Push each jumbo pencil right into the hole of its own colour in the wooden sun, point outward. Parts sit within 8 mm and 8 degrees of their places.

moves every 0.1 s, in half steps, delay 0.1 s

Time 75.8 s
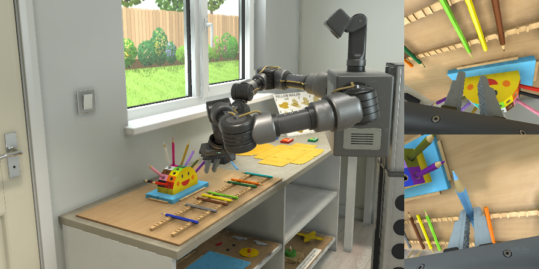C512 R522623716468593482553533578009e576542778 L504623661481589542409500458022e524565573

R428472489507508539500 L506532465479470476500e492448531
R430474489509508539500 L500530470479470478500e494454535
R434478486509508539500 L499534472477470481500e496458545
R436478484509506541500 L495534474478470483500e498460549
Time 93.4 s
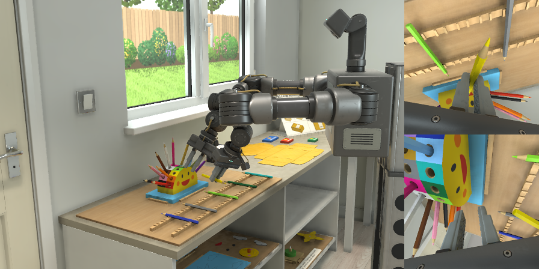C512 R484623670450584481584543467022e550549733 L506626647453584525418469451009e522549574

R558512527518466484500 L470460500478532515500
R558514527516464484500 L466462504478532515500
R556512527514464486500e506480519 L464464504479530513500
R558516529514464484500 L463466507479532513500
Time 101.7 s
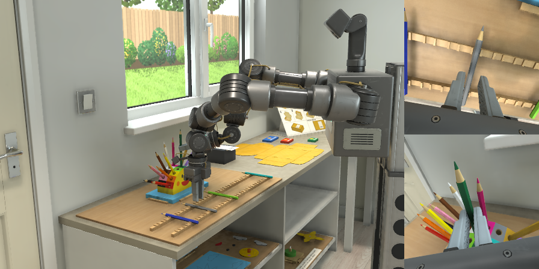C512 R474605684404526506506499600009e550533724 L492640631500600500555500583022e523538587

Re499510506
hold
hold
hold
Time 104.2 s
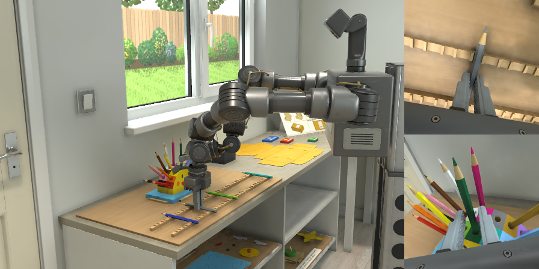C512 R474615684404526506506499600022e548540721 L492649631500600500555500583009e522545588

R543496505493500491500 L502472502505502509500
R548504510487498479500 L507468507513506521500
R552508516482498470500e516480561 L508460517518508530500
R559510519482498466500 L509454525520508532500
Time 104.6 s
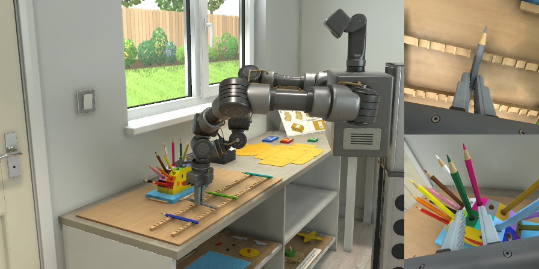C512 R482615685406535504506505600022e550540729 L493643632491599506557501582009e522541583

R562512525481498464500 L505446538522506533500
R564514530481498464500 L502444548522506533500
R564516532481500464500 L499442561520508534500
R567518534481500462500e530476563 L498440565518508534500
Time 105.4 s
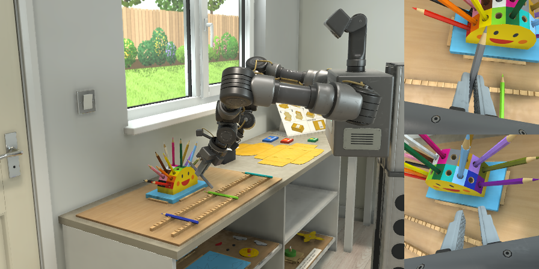C512 R508621697434575490514525596022e560532755 L492621654449579533563508577009e524532577

R568522542485504460500 L483444587519506536500e500498546
R568522542487504459500 L483446587519506536500e500506548
R566522542489504461500 L478452585519504538500
R565522540489506461500 L476456584517504538500
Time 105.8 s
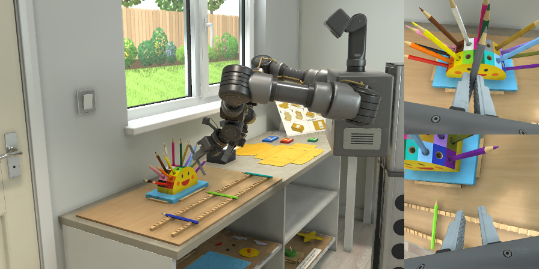C512 R521625705456588483524529593022e568530766 L489610672434560545563514576009e524531586

R563522540489506461500 L472462580517504538500
R562522541491506459500 L471468578517504538500
R560524541493506459500 L469476572517504538500e510510565
R557522539493506461500 L466484567517502536500
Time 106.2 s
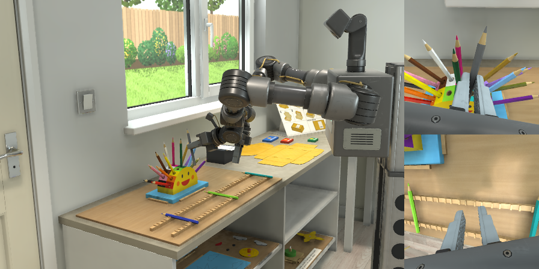C512 R534629714481596478535528589022e574531774 L483603688422536552561521577009e524536596

R557522537493508461500 L461492557517502538500e519520584
R555522537495508460500e510524515 L462502549517502536500e517542574
R551522536497506458500e501528508 L464508537514502532500e516552561
R548522532497506458500e494524499 L471512524511502525500e516552546
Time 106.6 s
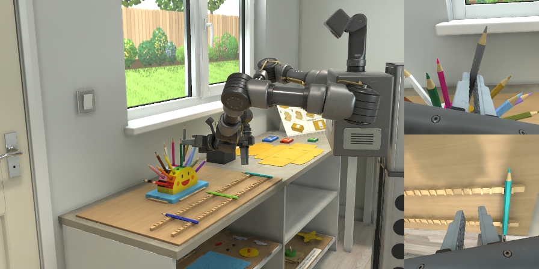C512 R545634721506596474546520586022e578534778 L476601699417510555555527579009e527540612

R544522529499506458500 L481514510506502515500e510538529
R542520527499506460500 L492514499e503526508
R535518524501506464500e480528484 L497516494500500502500e500522496
R529516519502504468500e482538486 L499516494e497522494
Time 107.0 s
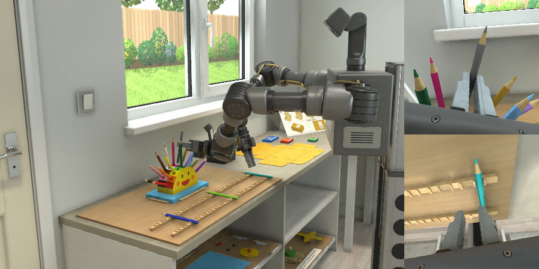C512 R554638727531591472554507584022e575538776 L473604701417500556553529579009e529548618

R518510512501502478500 L498514496e498518496
L498508498e500510498
R502500500 L500506498e500510496
Le500508496
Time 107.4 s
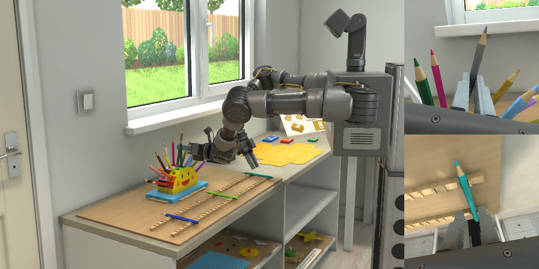C512 R557639729542586472556500583022e573543774 L472606700417500556553529580009e529552617

hold
hold
hold
L500510496
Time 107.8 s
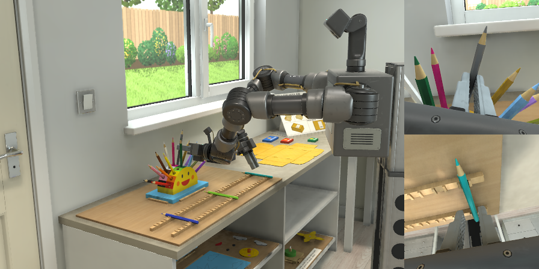C512 R557640729542586472556500583022e573543774 L472607700417500556553529580009e529553617

L497520494e498524496
L495530493e499538488
L495534491e499542488
L495532491e501536490
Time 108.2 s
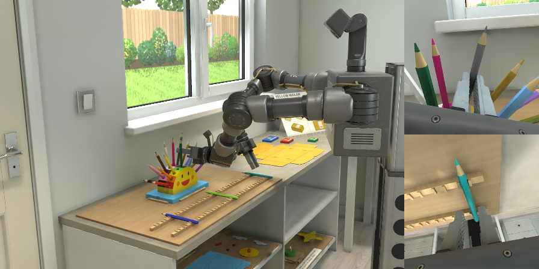C512 R557640729542587472555500583022e573543774 L472610699417500556553529580009e529556616

L497528492e501532492
L497518494e499524494
L500512498500500500513e501518494
L498508498e500512496
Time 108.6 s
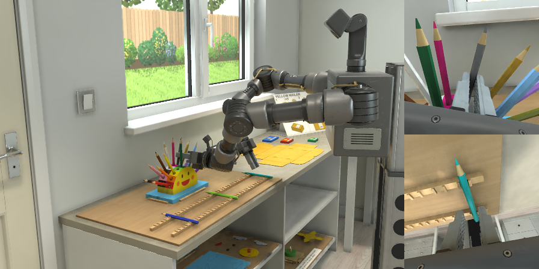C512 R557639729542587472555500583022e573543774 L471614698417499556553529580009e529562614

hold
hold
L504498498
L517496490e497498490
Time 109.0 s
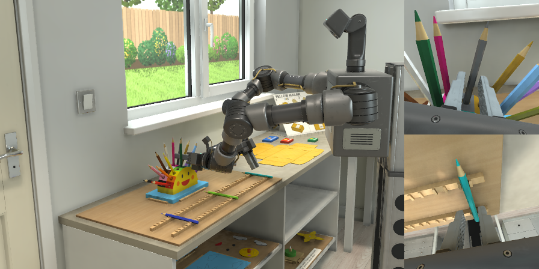C512 R557640729542586472555500583022e573543774 L471615698417500556553529580022e529564614

L526496483498500498500e493496477
L522498485495500489500e487496457
L513500490491500477500e480500440
L511502491488498469500e481500430
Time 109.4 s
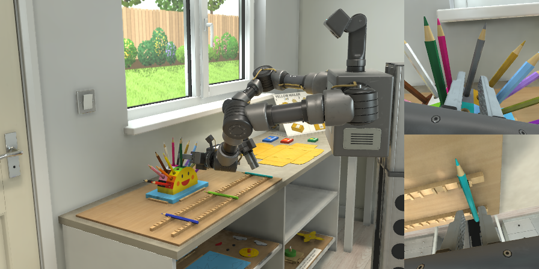C512 R557640729542586472555500583022e573543774 L475615695417505555554528579022e527563610

L516502486486498466500
L524502481483500464500
L527502476483500462500
L531506472483498462500
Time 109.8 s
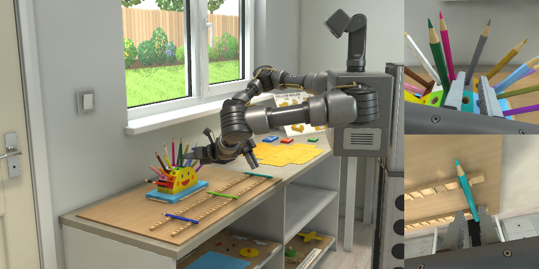C512 R557640729542586472555500583022e573543774 L478615693421530553560523577022e524563596

L534508468483496464500
L538510465483496464500
L542510463483496464500
L543514460481496464500
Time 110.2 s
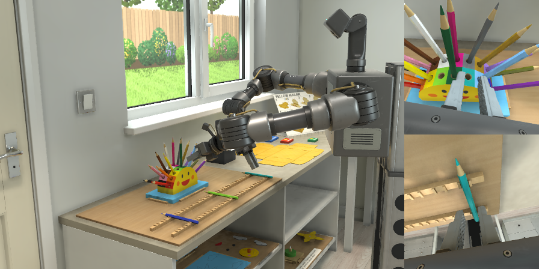C512 R557640729542586472555500583022e573543774 L485617686430554547563515576022e524569588

L545516460481496462500e499482522
L547518460479494462500e496468529
L547520460479494464500e493456523
L550524462479494464500e495452525
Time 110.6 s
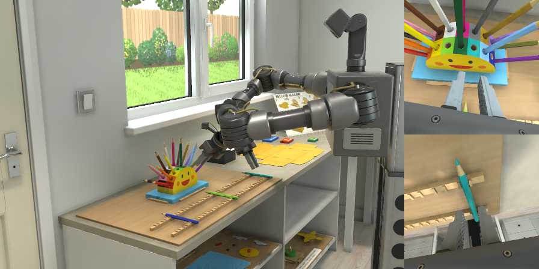C512 R557640729542586472555500583022e573543774 L494620678445575538564509577022e524567590

L546526462479494464500e494448519
L546528462479492464500e496454519
L544532464479492464500e499460520
L542536469479494464500e501470524
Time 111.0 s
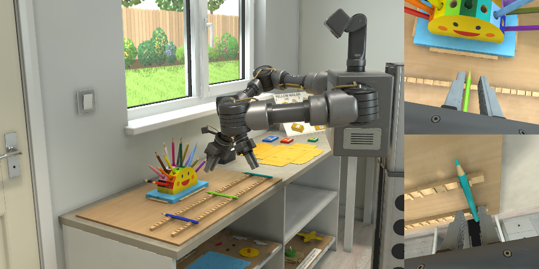C512 R557640729542586472555500583022e573543774 L504625670463590525562504579022e523558594

L539540471477494465500e503478528
L535542475478492467500e506482533
L530546480480492466500e507488541
L525548487480494468500e510492549
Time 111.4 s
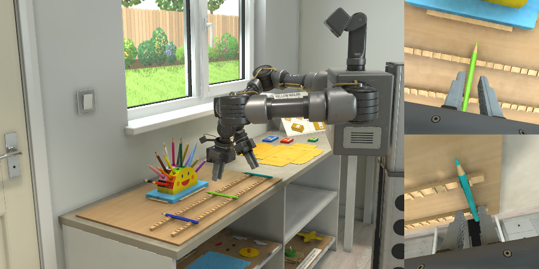C512 R557639729542586472555500583022e572542774 L511633665485598510558501581022e524553599

L517542492483494474500e512496549
L510524497490496483500
L504508498
hold
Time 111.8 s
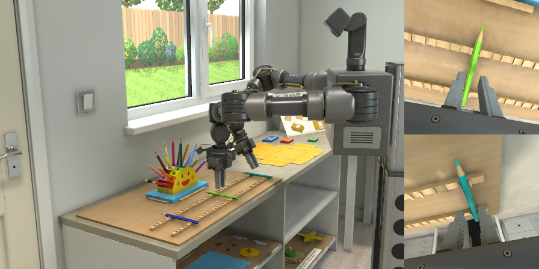C512 R557640729542586472555500583022e573542774 L514640664500600500555500583022e526552607

hold
L500500500
L500510502
L500526502e501498510
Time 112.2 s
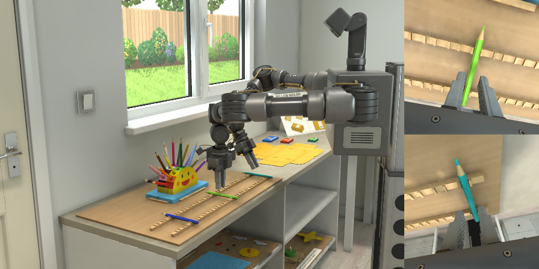C512 R557640729542586472555500583022e572543774 L514640663501600500555500583022e526553607

L500536500e503498510
L500534498500500502500e501502508
L500526498e501504506
L500520500e502504504
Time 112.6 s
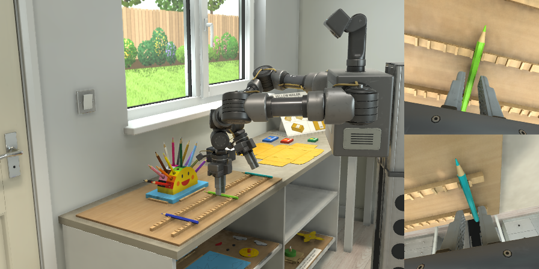C512 R557640729542586472555500583022e573543774 L514646664500600500555500583022e526553609

L500512500e499500508
hold
L500500500
hold
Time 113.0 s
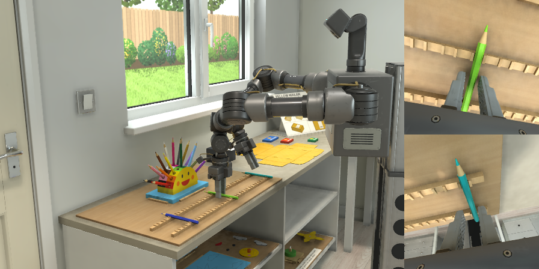C512 R557640729542586472555500583022e573543774 L514649663500600500556500583022e526553610

L500500500500500500478
hold
hold
hold
hold
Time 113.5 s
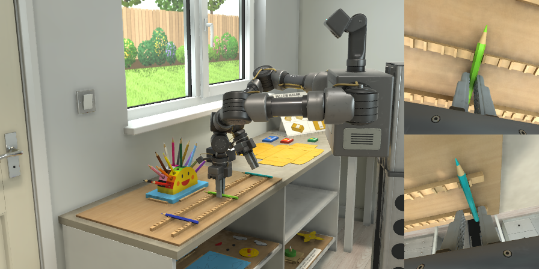C512 R557640729542586472555500583022e573543774 L514649664500600500555500583009e526553610

hold
L500492500
L500482498500500502500
L494472497507498509500
L487466494512496519500
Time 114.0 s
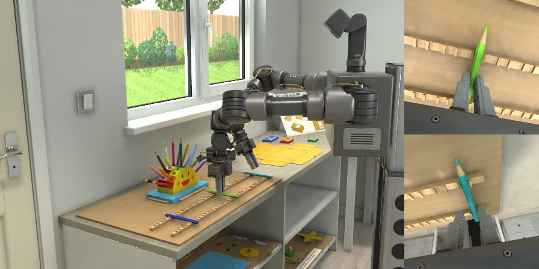C512 R557640729542586472555500583022e573543774 L514647663499600500555500583009e526552610

L479460491519494526500
L473452491522492532500
L467448494524492531500
L463448497524492531500
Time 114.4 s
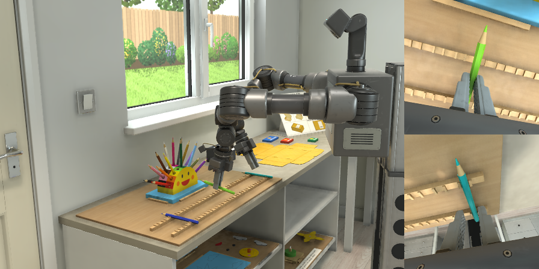C512 R557640729542586472555500583022e573543774 L509638662480597513552499586009e524548599

L458446499524494531500
L456446499524494531500
L452446500524494531500
L450446502526494531500
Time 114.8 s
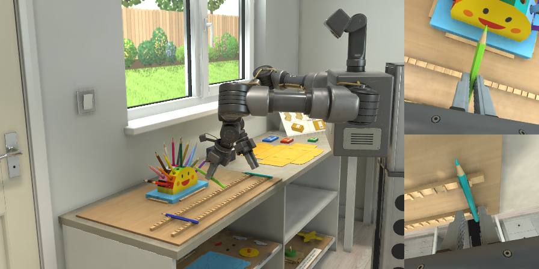C512 R557640729542586472555500583022e573543774 L501627662460587527548495587009e522544588

L448446506526494529500
L447448509526494529500
L445450511526494531500
L445454511528496531500e502516455
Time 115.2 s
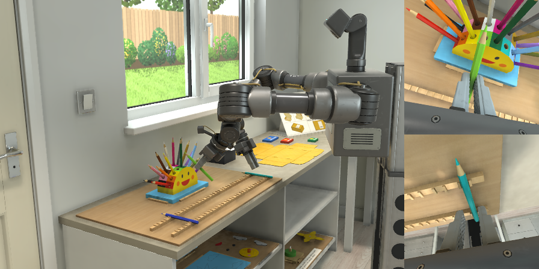C512 R557640729542586472555500583022e573543774 L490617663442572539546490588009e522543579

L447456513528496531500
L449458512528496531500
L451464514528496529500
L454468518528498529500
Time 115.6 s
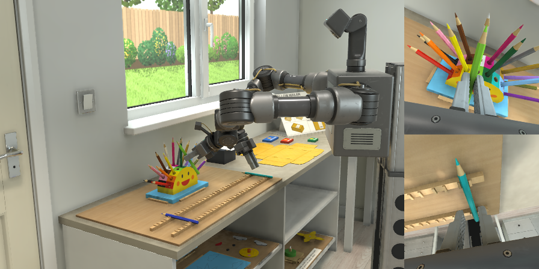C512 R557640729542586472555500583022e573543774 L480608666428550548546483587009e523547571

L456474520528498529500
L458476521528498531500
L465484523528498531500
L469490524528500531500e499552544
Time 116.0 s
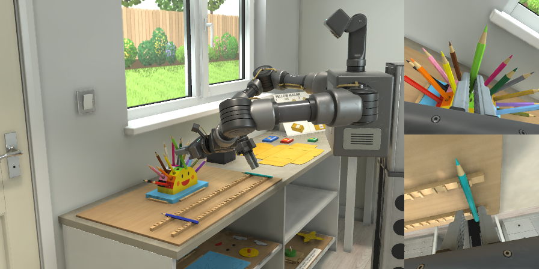C512 R557640729542587472555500583022e573543774 L471603669420526553548476584009e523554570

L477498525528500529500e506572546
L485502522523500525500e511584539
L494508515516500516500e511568525
L501512510e509546511
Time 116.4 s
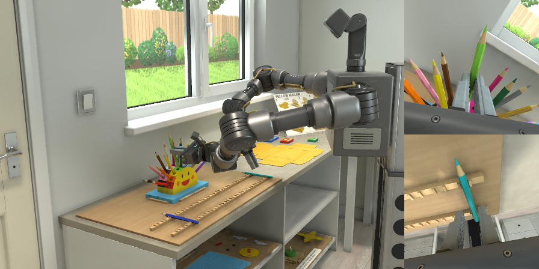C512 R557640729542586472555500583022e573543774 L467603673417503555552471580009e524566578

L503514508
L505516505
L505514505
L502512504
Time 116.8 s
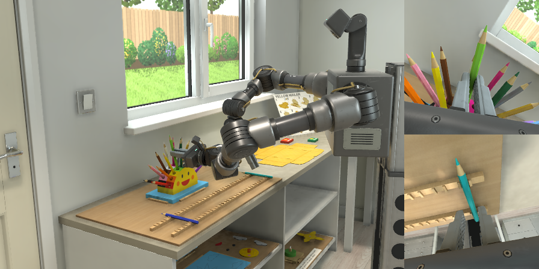C512 R557640729542587472555500583022e573543774 L467606675417500555553470580009e525573580

L500506502
hold
hold
R502514500 L504512503498500500500
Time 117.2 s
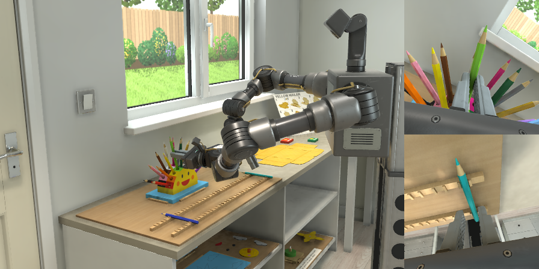C512 R557640729542587472555500583022e573543774 L467607675417500555553470579009e525574580

R504526498 L505520505
R506532497 L507530507
R504528498 L507534509
R506524497 L507534507
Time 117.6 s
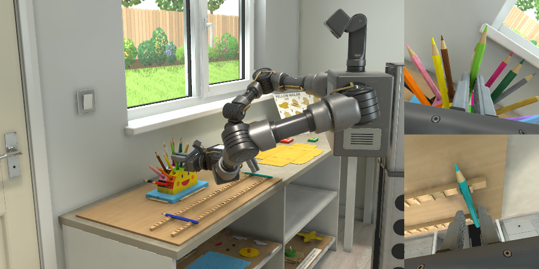C512 R557644729542586472555500583022e572546774 L468610676417500555553471580009e526576582

R504520498 L505528507
R502514498 L504518503
R502510498 L502510502
R502506500 L502508502
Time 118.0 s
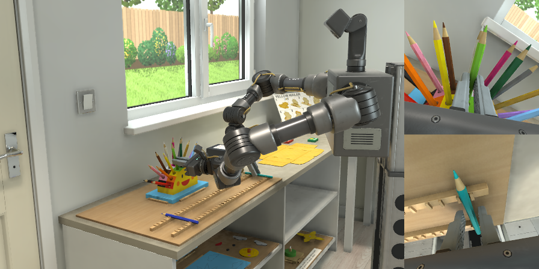C512 R558648728542586472555500583022e572549773 L469614677417500555553471580009e527580584

hold
hold
R498500500500500500478 L502508502500502500513
hold
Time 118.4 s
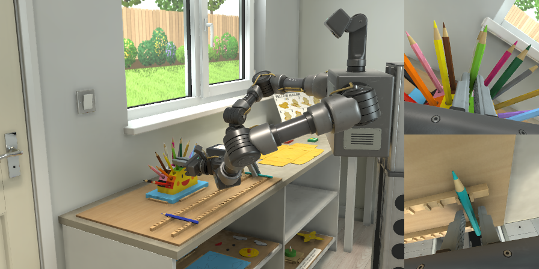C512 R558648728542587472555500583022e572549773 L469614677417499555553471580009e527581584

L502508502498500498500
hold
L500498500
hold
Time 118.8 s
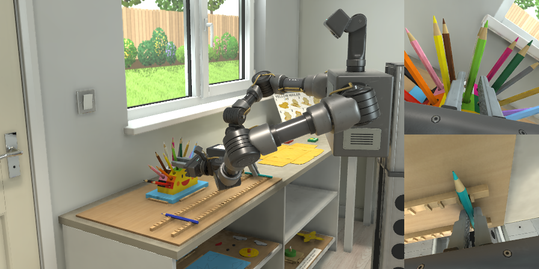C512 R558648728542587472555500583009e572549773 L469615677417500555553471580022e528581584

R500502500
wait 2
R500492500 L513498490
R500482500500500502500 L524498479500500498500e504512469
R495460495505502511500 L522506465493500491500
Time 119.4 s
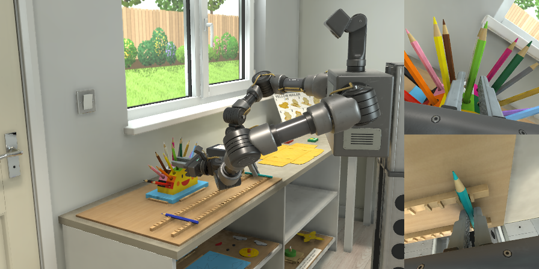C512 R558648728542586472555500583009e572549773 L470615677417500555553471580022e528581584

R491444489511504521500 L513514456484500484500
R478430483516504530500 L505520447477502479500
R467428480518504532500 L506528439474502473500
R454428473518506534500 L506530433472502471500
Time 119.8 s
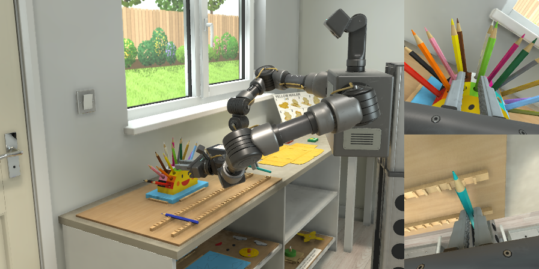C512 R556638726530593477557502582009e575541777 L473618669417513555551474582022e527578573

R446430468518506534500 L506528433472502471500
R435432466519506536500e481438464 L508530433472504469500
R429436465517504536500 L510530432472504469500
R423440461517506536500 L507530431470504469500
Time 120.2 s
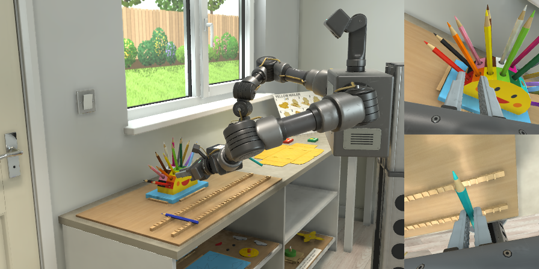C512 R546624721506599489559505580009e574530773 L474623656423538552547480586022e527568559

R418444460516506534500 L507530431470504469500e499446476
R414448458519506536500 L507528431472504469500
R410452459519506536500 L507528431472504469500
R408456457517504536500 L508526433472504469500
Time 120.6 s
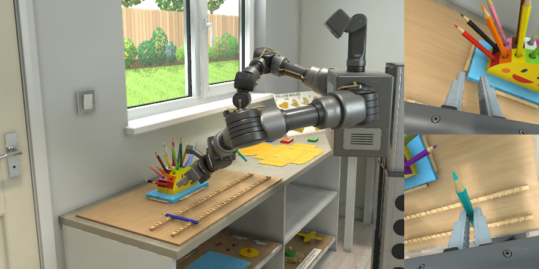C512 R530613713482598501561510579009e568520762 L476629642435562544546486588022e527558552

R408462459517504536500e465472416 L506524435472506469500
R410468461517506536500 L504524437472506469500
R411472463517506538500 L504522439472506467500
R415478464517506538500 L505520441474506467500
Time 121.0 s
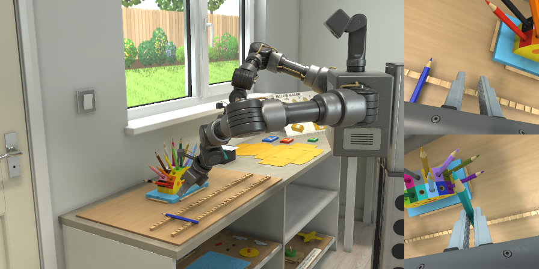C512 R511605705459590513560516578009e561515745 L477634629451581533548493588022e527551551

R417484468517504536500 L501516443474506469500
R422490473517504536500 L501516445476506469500
R427496477517504536500 L500514450476508469500
R436504484517506538500 L498514452476508467500
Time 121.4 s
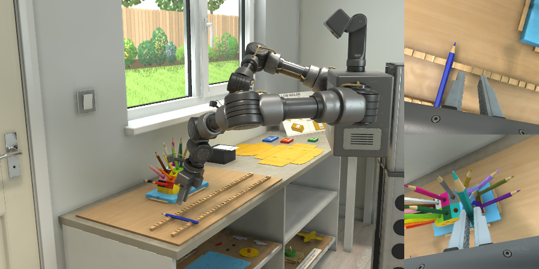C512 R495601698439576524558522578009e555517729 L477637618471594519550498586022e526547556

R444510487517506536500 L495510458476508469500
R457514493514504534500 L494506465478506470500
R468516498514502531500 L495504472481506474500
R484518500508502519500e491530461 L496500484
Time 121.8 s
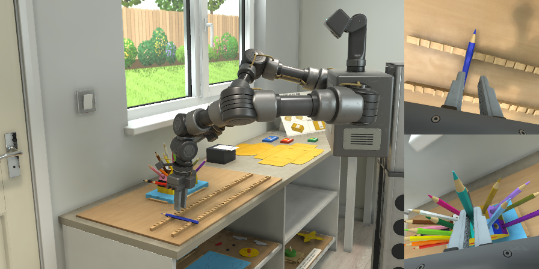C512 R483602695424555534555527579009e551524715 L476640609493600505554499584022e523545568

R494518499 L499500494495502495500
R498516496
R500514496
R498512498
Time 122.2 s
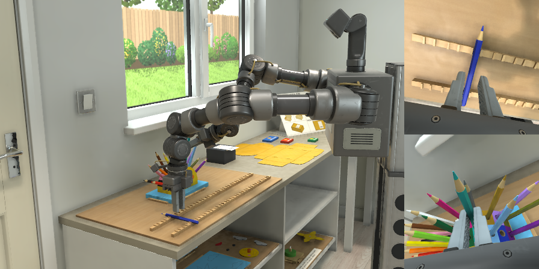C512 R481606694420547536553529580009e549529710 L476640606500600500556500583022e523546574

R498512500
R500508498
hold
hold
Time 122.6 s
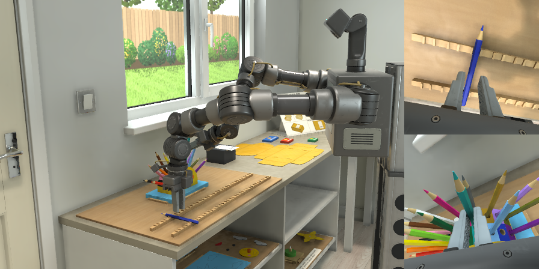C512 R480608694420547536553529580009e549530709 L476640607500600500556500583022e523546574

hold
R498512498 L500512500
R496520497 L500526500
R495530493 L498532500
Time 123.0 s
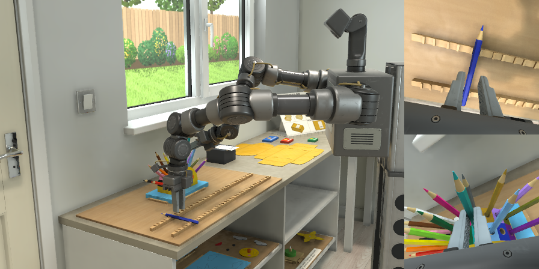C512 R480608694420547536553529580009e549531709 L476640607500600500556500583022e522546574

R493534493 L498530500
R493534493 L498524500
R495528495 L500520500
R498520496 L500516500
